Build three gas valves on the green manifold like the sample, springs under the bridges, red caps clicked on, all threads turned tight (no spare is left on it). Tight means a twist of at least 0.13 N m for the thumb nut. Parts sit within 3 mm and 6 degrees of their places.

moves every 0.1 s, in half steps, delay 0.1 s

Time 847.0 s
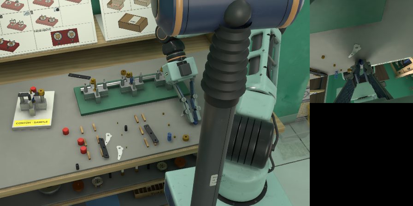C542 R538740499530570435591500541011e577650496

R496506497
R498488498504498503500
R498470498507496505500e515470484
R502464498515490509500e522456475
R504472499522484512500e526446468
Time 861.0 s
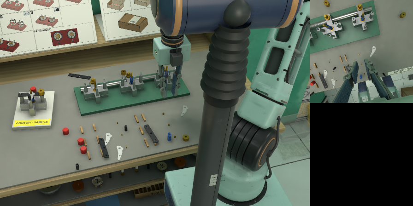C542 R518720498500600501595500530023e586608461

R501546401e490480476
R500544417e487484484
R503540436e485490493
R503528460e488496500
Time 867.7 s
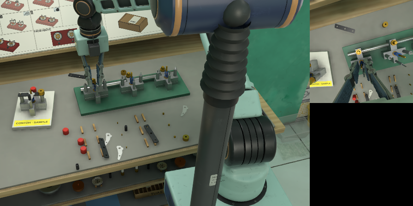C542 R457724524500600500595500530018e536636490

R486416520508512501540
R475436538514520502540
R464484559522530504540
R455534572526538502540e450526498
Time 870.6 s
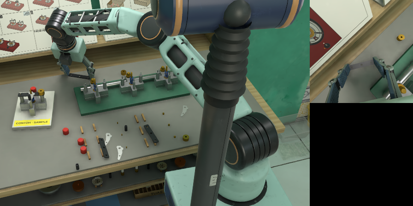C542 R439740554508593537598500478081e507654485

R506460487500494500500
R520436465500484500500e552430503
R534428443498472500500e578402497
R544428430498466500500e588394485
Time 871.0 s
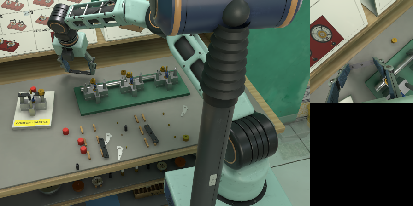C542 R443729547503592538600500490081e518639485

R548434423498462500500e589402477
R548442421498462498500e586414470
R548450423498464498500e579426465
R540470434498468500500
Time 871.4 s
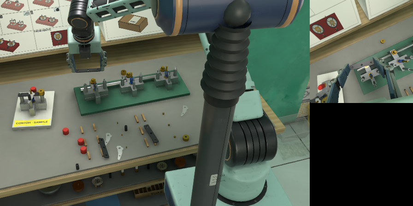C542 R454716530493592538598500519081e536619478

R531490450496476499500
R515504474496486497500
R503510492
R498510500500500500500
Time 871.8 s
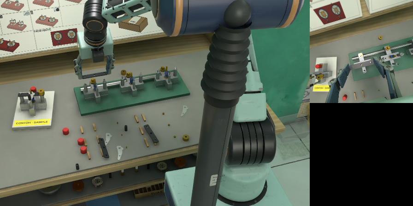C542 R458716523489593536595500530081e542615475

hold
R500502500
hold
hold
hold
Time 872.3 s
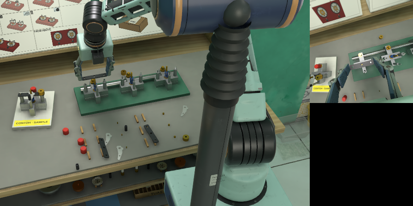C542 R458716523489593536595500530081e542615475

R500504500
R500508500
R500510500
R500512500
R500518500
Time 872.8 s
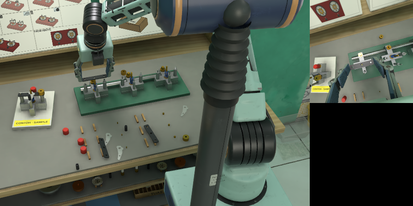C542 R458718523489593536595500530081e542615476

R500522500
R500520500
R502516500
hold
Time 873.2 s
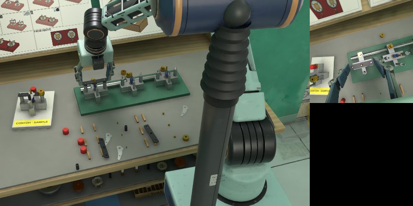C542 R458722523489593536595500530081e540617477

R500502500
hold
hold
R500500500500500500510
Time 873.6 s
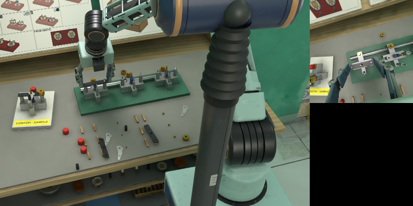C542 R458723523489593536595500530081e540617477

R500500500500500500507
hold
R498500500
R498490498500498500500
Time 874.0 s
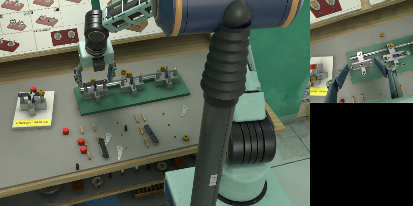C542 R458723523489593536595500530088e540617477

R501470492498494500500e517494497
R506462477492480497500
R512468455487462494500
R512480439483452491500
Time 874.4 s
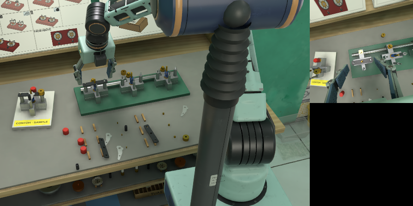C542 R459716517486595529589500545088e547615476

R513496435484448489500
R513508433484446487500e526522525
R515514434484446485500e517528529
R515518434485446483500e504528527
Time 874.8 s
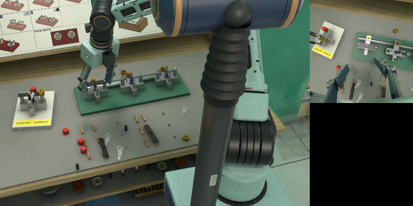C542 R462717503487598512564500577088e553619480

R515520436489448482500e492526523
R513522433491446482500
R515526436491448480500
R515528436493448481500
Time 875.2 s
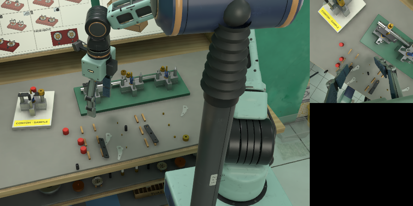C542 R465722488499600501528499596088e549624485

R515530436495448479500
R517534436497448479500e454522508
R515538438501448480500e450522506
R514538443503452482500
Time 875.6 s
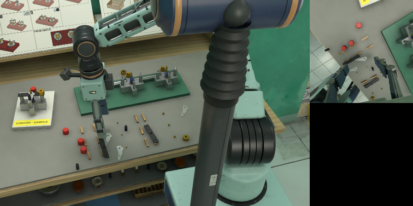C542 R469729474514599502488500599088e539628486

R509536457502466486500
R506530475501478492500
R502518490
R500508498
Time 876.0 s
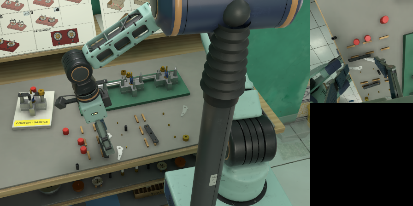C542 R470736468520598507470499595088e532630486

hold
hold
hold
R502510498
R503522496
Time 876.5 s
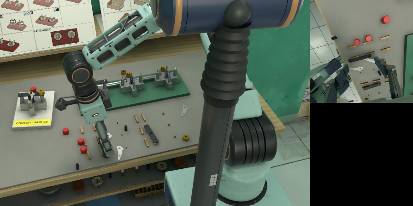C542 R470736468519598507470500595088e532630486

R500524498
R500518500500498500488
hold
R500502500500500500500
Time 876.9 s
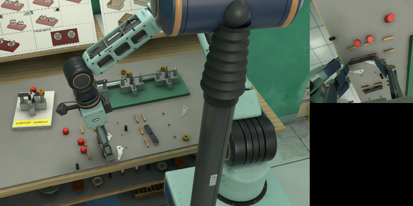C542 R470741467520598507469500595086e531632487

hold
hold
R500500500500500500494
R500496500
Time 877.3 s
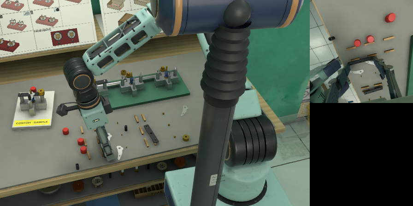C542 R470741467520598507469500595081e531632486

R503476505500502500500e512494500
R508454512500508498500e523484496
R524442537501522496500
R538438563501538492500
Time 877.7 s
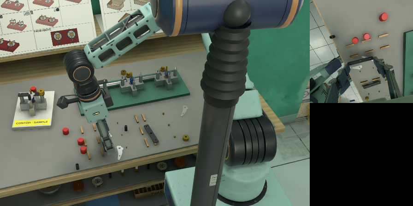C542 R472734469521598506474500597081e534630486

R549446579499546492500
R555456584500550490500e548488502
R556466587500552490500
R556470589500554490500
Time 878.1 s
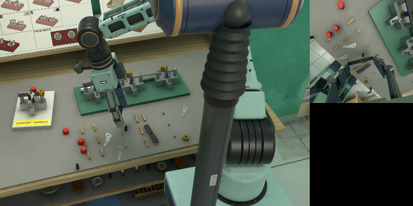C542 R485722490528596495515501599081e547625485

R556474589498554489500
R557476593498556489500e524514512
R558482591496554489500e521524518
R558484589496554489500e515526519
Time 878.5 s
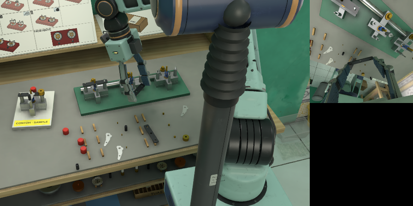C542 R497716510529593479555501583081e553628488

R556486591495554491500e511530520
R556490591495554493500e506538523
R556494591493554493500e502548527
R556498589493552493500e495556528
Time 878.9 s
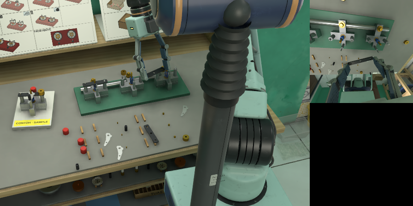C542 R510713530522590463585501553081e555637493

R546506573495542495500e491556527
R532514552496530497500
R516514527500516498500
R505512509
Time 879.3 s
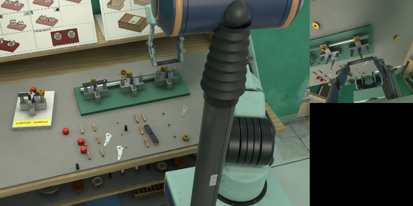C542 R518716542514588455595501530081e553647498

R498508502
R498506500
hold
R500500500
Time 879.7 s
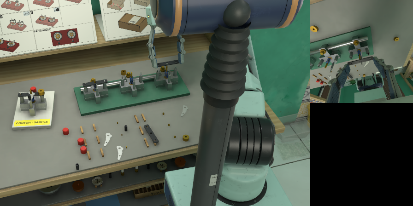C542 R518717542514589456595500531081e553647498

hold
hold
R500506498
R500510498
R500512498
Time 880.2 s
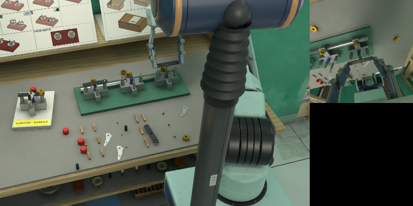C542 R518718541514589456595500531081e554647498

R500512500
R500518500
R500522500
R500520500
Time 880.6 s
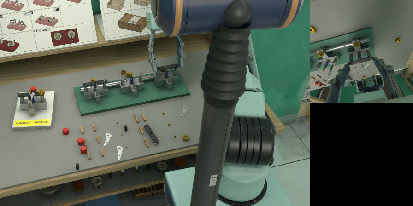C542 R518721541514589456595500531081e554648498

R500516500
hold
hold
R500504500498500500510
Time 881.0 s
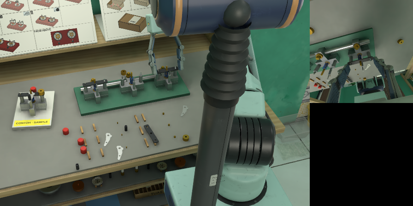C542 R517724541514589456595500531081e554649499

R500504500498500500507
R500502500500500500500
hold
R500494500
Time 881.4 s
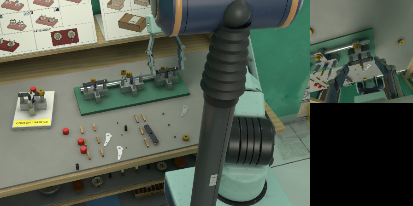C542 R518724541514589456595500531088e554649499

R500476498500502500500
R497454491502506500504
R492444466508524501500
R486446439514542502500e577406452
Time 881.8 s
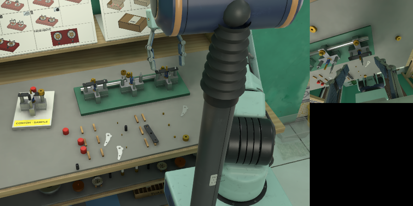C542 R517717540512589457596500527092e555646498

R483466422518554503500
R480492415520558501500
R478510413518560499500
R478520413517562497500
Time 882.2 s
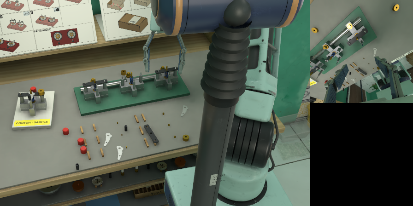C542 R513713520495595471598499481092e572619479

R480530413517560495500e504424416
R482534414517560493500e486430416
R482538414516560491500e463436419
R482542416514558488500e447448428
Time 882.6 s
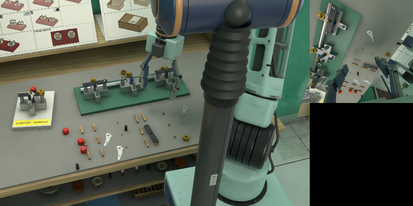C542 R508720501491599488579500439092e568603460

R482548416513558486500
R484552418511558486500
R487550433508548489500
R491544456506532491500
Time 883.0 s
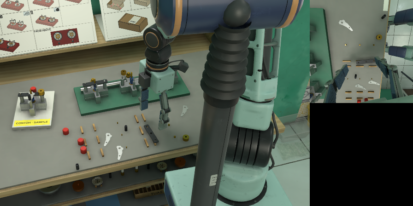C542 R505730486497600498551500414092e557597452

R495528479501516494500
R497514491
hold
hold
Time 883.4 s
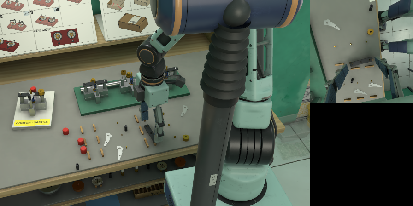C542 R504735481500600500541500409092e551598452

R500500502
hold
hold
hold
R500510500
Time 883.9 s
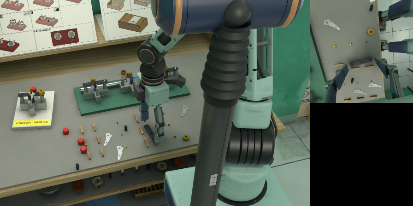C542 R504735482500600500542500409092e551598452

R500520502
R500522502
R500516500500500500484
R500510500
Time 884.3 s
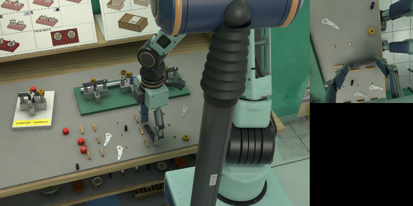C542 R504739482500600500542499409092e550600456

hold
hold
hold
R500504498500500500500
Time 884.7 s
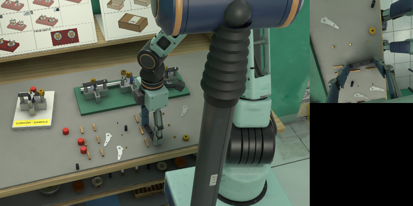C542 R504740482500600500541500409081e549600456

R500500498500500500494
R500484502500496500500
R498462512500490500500
R490444537500472500500e530496493
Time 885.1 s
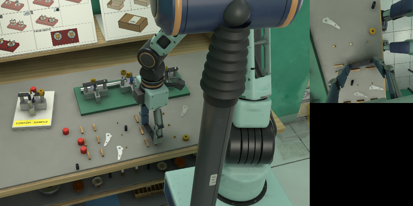C542 R504737482500600500544500410081e550599454

R479440561498452500500
R474444581498438500500
R472452582500432500500
R471460584502430502500
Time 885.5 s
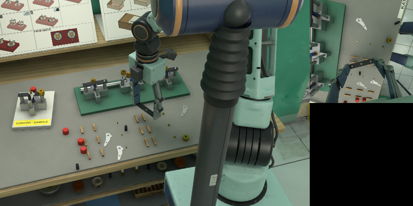C542 R499723499500600500579499438081e557601459

R471466586502430502500
R471470588500430500500e511546565
R471474586502430500500e505552566
R471478586502430500500e498554560
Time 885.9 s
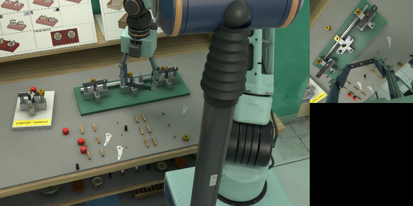C542 R492716518500600499599500486081e559611473

R472484580502434500500e491554555
R479498565502446500500
R484508548502460502500
R492512523502480500500
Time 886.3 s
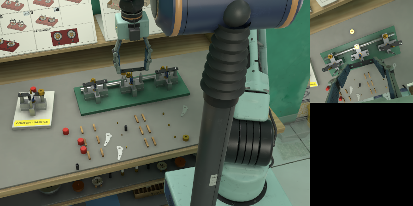C542 R488715532500600499596500528081e556622483

R497510508
R498508500
hold
R502502500
